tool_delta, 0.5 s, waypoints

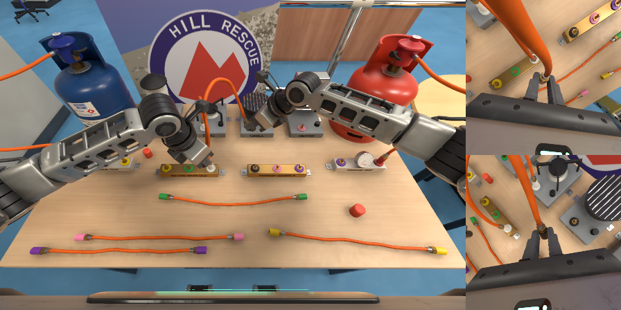R 54 429 428, -48 82 31, 54 0 84, 17. L -81 432 296, 22 95 21, 70 0 -71, 17. Base. Head 0 54. Camera 1324, 0 81 58, 100 0 0

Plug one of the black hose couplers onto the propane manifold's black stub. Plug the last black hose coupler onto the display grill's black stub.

R507582517486539514483 L611570544512539478483 B500500500
